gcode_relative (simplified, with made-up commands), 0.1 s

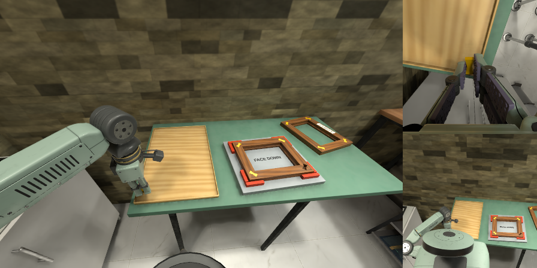R 532 119 62, 0 0 -100, -100 -10 -1, 12. Base. Camera 240 -16 489, 77 -15 -62, -19 -98 0

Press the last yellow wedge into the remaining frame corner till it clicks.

G91 G1 X-1.0 Y-24.3 Z7.2 A0.0 B0.0 C1.3 S7.0
